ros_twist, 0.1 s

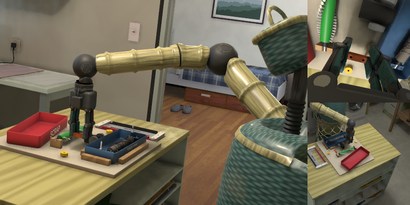R 779 124 84, -2 0 -100, -90 -44 2, 39. Camera -547 1063 575, 70 -68 -22, -67 -73 11

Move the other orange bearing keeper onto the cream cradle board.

twist: {linear: {x: 0.029, y: 0.009, z: -0.130}, angular: {x: 0.00, y: 0.00, z: 0.00}}
gripper: {position: 0.029}
